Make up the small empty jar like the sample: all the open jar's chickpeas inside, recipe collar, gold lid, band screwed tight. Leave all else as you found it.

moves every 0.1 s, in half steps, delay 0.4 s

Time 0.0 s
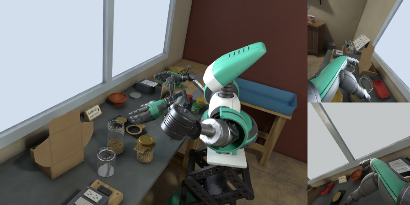C529 R530666624430530435429478567096t515488623i521606624m504606625r487607622l472604602e642700600 L495650490419549532539506592096t515512623i521394624m504394625r487393622l472396602e532614419

hold
R500494500 L500492500
R502480500e498486498 L502478500e504484500
R502462500500500502500e498470496 L504462500500500502500e508470497
R504448500e500456500 L504448498e510462497
R504444498e501454506 L504446498e507466495
R500450498e501454506 L500452500e505468495
R498458500e500456504 L498460502e504468498
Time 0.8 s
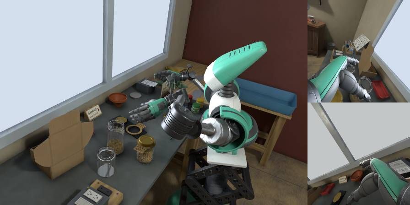C529 R530663624430530435429478567096t515488623i521606624m504606625r487607622l472604602e642700600 L495646491419549532539506592096t515512623i521394624m504394625r487393622l472396602e532613419

R498464502e502458502 L498462500e504470498
R500464500e502458502 L500462500e504470498
R500464500e502458502 L500464500e504472498
R500470500500500498500e504460500 L498472500e502472500
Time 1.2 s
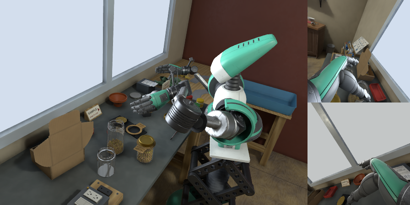C529 R530652624430530435429477567096t515488623i521606624m504606625r487607622l472604602e642690601 L496636490418548531539507592096t515512623i521394624m504394625r487393622l472396602e534606418

R498486500e504470498 L498486500500500498500e500480500
L498498500
hold
hold
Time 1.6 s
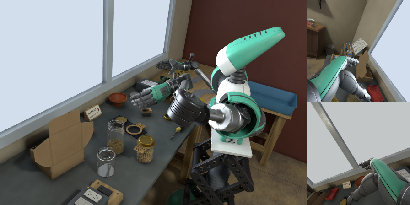C529 R530644624430530435429477567096t515488623i521606624m504606625r487607622l472604602e643681601 L496627490418548532539507592096t515512623i521394624m504394625r487393622l472396602e535599418

hold
hold
hold
Ri501500500r500487501l500497502
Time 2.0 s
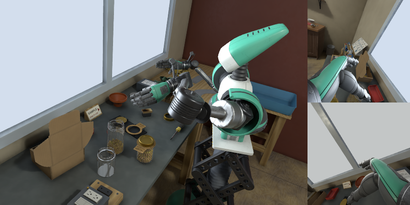C529 R530644624430530435429478566096t515488623i521606624m504606625r487607622l472604602e643677600 L495627490419549531539506592096t515512623i521394624m504394625r487393622l472396602e535597418

Ri502500500m501500500r500460494l502476507
Ri502500500m502500500r502439468l506444494
Rm502500500r503450451l507440465
Rr502476457l504463454
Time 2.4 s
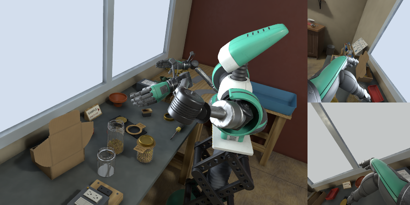C529 R530643624430530435429478566096t515488623i521606624m504606625r487606622l472604602e643677600 L495627490419549531539506592096t515512623i521394624m504394625r487393622l472396602e535597418

Rl501492468
Rr500500494l500501486
Rt500501500i500497501m500499500r500501495l501501494
R491504495496502504500t500506501i500490501m500493500 L491496505e501490506
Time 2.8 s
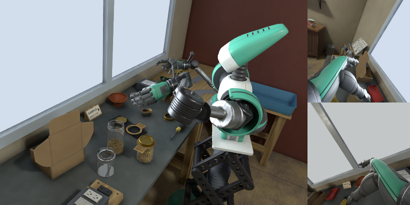C529 R530643624430530435429478567096t515488623i523606624m506606625r490541582l478540584e643677601 L495627490419549531539506592096t515512623i521394624m504394625r487393622l472396602e535597418

R483514490493506509500t500511501i500486501m500488500 L479492512e501480512
R465526480484512516500t500514501i501488500m500488500 L458486523e505460524
R446536466473516525500t500513500i501489500m500488500 L435480534e508444537
R428536450460522535500t500512500i500489500m500488500 L417468544e504450548
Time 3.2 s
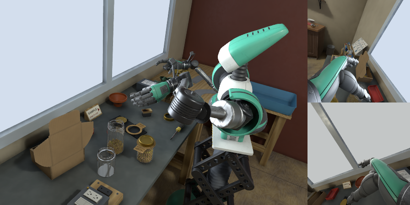C529 R530643624430530435429478567096t515489623i523604625m506606625r490540568l479539560e643677601 L495627490419549531539506592096t515512623i521394624m504394625r487393622l472396602e535597418

R418534435448524538500t500513500i500489500m500488500 L403462552e492474553
R416518421438524539500t500513500i500489500m500488500e450540403 L403450552
R422502415432522540500t500511500i500488500m500488500e446526404 L411438547
R436486415430516538500t500509500i500494500m500488500e434518387 L443426531
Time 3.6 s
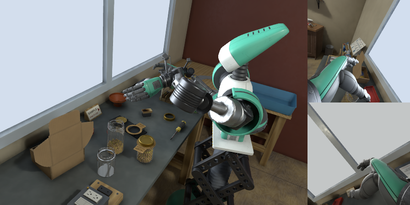C529 R520649619421509439439479576068t515505624i524587626m506590625r490540567l479539559e640683592 L485623496419549531539506592096t515512623i521394624m504394625r487393622l472396602e536589423

R446474418426510539500t500507500i500494500m500495500e440510418 L479418512
R457470421424504537500t500503500i500497500m500496500e457502481 L521418490
R465472426424500535500t500499500i500498500m500499500e459500511 L559424471
R472474433424496535500t500506499i499496499m500495499r500500498l500500499e451498516 L585436456
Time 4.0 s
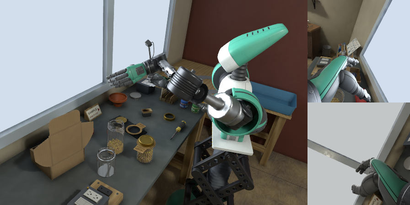C529 R503650603417461460455503589039t515519624i524572626m506574625r490540567l479539559e629693570 L465612506419550531539506592096t515512623i521394624m504394625r487393622l472396602e534584434

R476478436424492535500t500501500i500499500m500499500r500500499l500500501e444496517 L598448446
R479484440426488537500t500501500i500501500l500500501e440494519 L594460445e556472443
R481488444426486537500e438490519 L585468452e553476452
R484496448426484537500i500501500e438488521 L566478464e536488464
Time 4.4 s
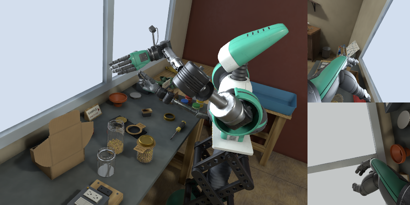C529 R494642588433426494452538579031t515523624i524568626m506569625r490540567l479539559e618694562 L472596503419549532540506592096t515512623i521394624m504394625r487393622l472396602e538579432

R486504451426484537500e438484521 L546488477
R487514455426484539500e440482521 L523496487
R485520457426484539500e442478521 L507496495
R483528462426484541500e446476520
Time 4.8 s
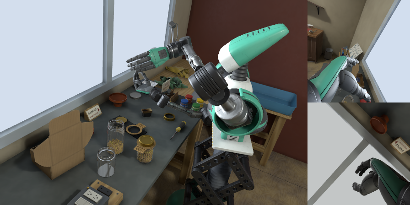C529 R491639577454418534432557546028t515525624i524568625m506568625r490540566l479539560e605693565 L491588493419549532540506592096t515512623i521394624m504394625r487393622l472396602e549574420

R484534466426484541500e450474520
R484544470426486541500e454474521
R485550476426490541500e461476515
R482556484426494543500e479490492
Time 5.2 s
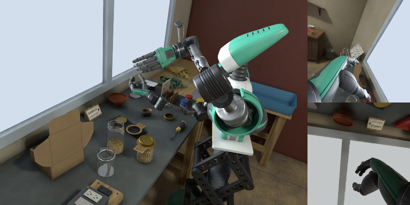C529 R488643568469435570413549507028t515525624i524568625m506568625r490540566l479539560e592689569 L495587490419549532540506592096t515512623i521394624m504394625r487393622l472396602e552574416

R481558490425496545500e497502474
R482564498425498545500e502504480
R481564506427500547500e500500496
R480564520429504549500e504502496
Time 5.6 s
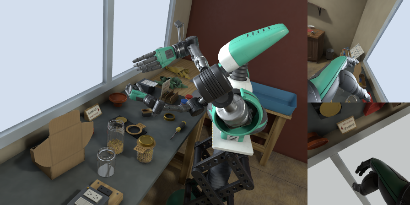C529 R485654563477471593403516481028t515525624i524568625m506568625r490540566l479539560e583683573 L495587490419549532540506592096t515512623i521394624m504394625r487393622l472396602e552574417

R480564533431510548500e502502504 L500500502
R481560544433514550500e501500512
R480556557436516554500e502498516
R484548568438520558500e501496524
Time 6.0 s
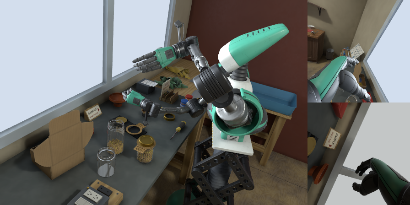C529 R481670564478516596406472483028t515525624i524568625m506568625r490540566l479539560e582683570 L495587490419549532540506592096t515512623i521394624m504394625r487393622l472396602e552574417

R487544578440524557500e499494528
R489534580448524554500e498492530
R491526576455522549500e501494522
R495516559468518538500
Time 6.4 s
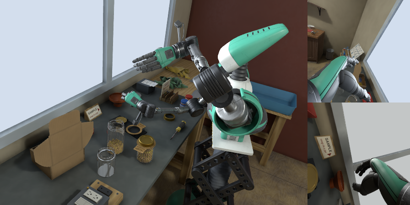C529 R477684574474550582423437514028t515525624i524568625m506568625r490540566l479539560e582684572 L495587490419549532540506592096t515512623i521394624m504394625r487393622l472396602e552574417

R499510540479512525500
R498504520489506513500
R499502508
hold
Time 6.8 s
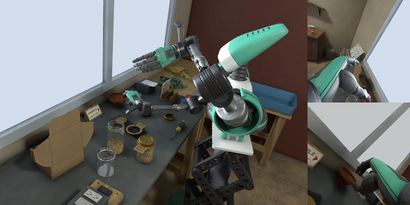C529 R474691590464566566456425550028t515525624i524568625m506568625r490540566l479539560e582682577 L495587490419549532540506592096t515512623i521394624m504394625r487393622l472396602e552574417

R502500500500500500500
hold
R500498500
R494504503
R487512510
R480524518
R473532525502500500500
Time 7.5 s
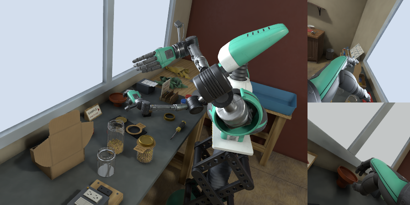C529 R474692594461567563465426557028t515525624i524568625m506568625r490540566l479539560e583682578 L495587490419549532540506592096t515512623i521394624m504394625r487393622l472396602e552574417

R471536530
R475534529
R479530529
R483528526
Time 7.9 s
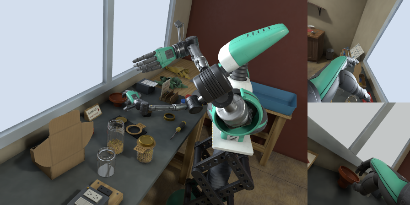C529 R472695596461567563464426557028t515525624i524568625m506568625r490540566l479539560e581681578 L495587490419549532540506592096t515512623i521394624m504394625r487393622l472396602e552574417

R488520520
R493514513
R495506509
R498502504
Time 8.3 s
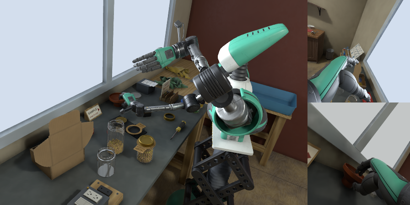C529 R466703602461566564464425556028t515525624i524568625m506568625r490540566l479539560e577679577 L495587490419549532540506592096t515512623i521394624m504394625r487393622l472396602e552574417

hold
hold
Rt500501500i500499500m500499500
Rt500505500i500495500m500495500
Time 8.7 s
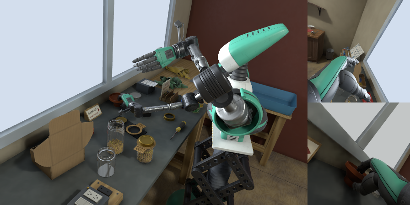C529 R464706605461566564464425556028t515525624i524568625m506568625r490540566l479539560e575677577 L495587490419549532540506592096t515512623i521394624m504394625r487393622l472396602e552574417

Ri500495500
Rt500505500i500495500m500495500
Rt500504500i500495500m500495500
Rt500504500i500495500m500495500
Rt500504500i500494500m500495500
Rt500504500i500494500m500495500
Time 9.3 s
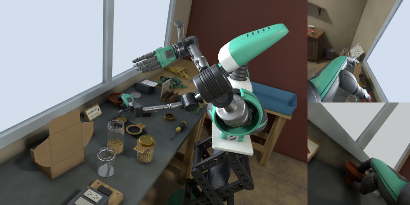C529 R464706605461566564464425556021t515529624i524564626m506564625r490540566l479539560e575677577 L495587490419549532540506592096t515512623i521394624m504394625r487393622l472396602e552574417

Rt500504500i500494500m500495500
Rt500505500i500494500m500495500
Rt500505500m500495500
R500496498t500502499i500498499m500499499 L490502501506500499500
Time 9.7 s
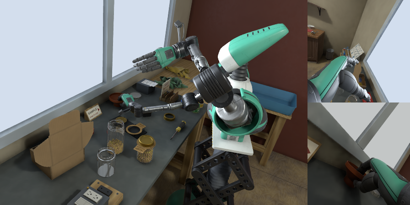C529 R464706605461566564464425556010t515533624i524558626m506558626r490540566l479539560e575677577 L495587490419549532540506592096t515512623i521394624m504394625r487393622l472396602e552574417

R500492498t501509497i499496498m500496497r500500499l500500498 L478506505516502496500
R500480496t502515494i498494497m500494496r500500497l501500497 L457516507533504492500
R499470492t502518493i498493497m499493496 L435524510549504488500
R498454484i498492497m499492496r500500497l501501497 L415532510564504482500
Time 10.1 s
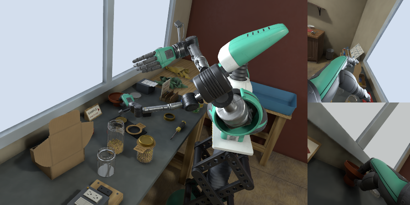C529 R464706605461566564464425556001t515536625i524552626m506553626r490540566l479539560e575677577 L495587490419549532540506592096t515512623i521394624m504394625r487393622l472396602e552574417

R501440474500498500500r500500497 L403540511576504481500
R506428461500492500500l501500498 L400544508584502480500e482562470
R513420452500488500500r500500497l500500498e514504520 L406548503584500480500e487560471
R519412441500484500500e513502525 L416548502584498480500e489560473
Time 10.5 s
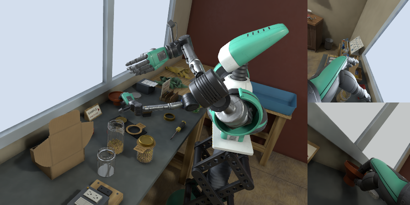C529 R464702604461566564464425556000t515539624i524551625m506552625r490540563l479539557e575677577 L487590492422545544541484590096t515512623i521394624m504394625r487393622l472396602e549579414

R525408435500480500500r500501497l500500498e514502518 L422548501584496478500e491560477
R528408430500478500500e511504511 L432548500584494478500e493558479
R526406431500478500500r500501498l500501498 L439548497584492476500e496554482
R526406431500478500500 L452548500584492474500e498552484
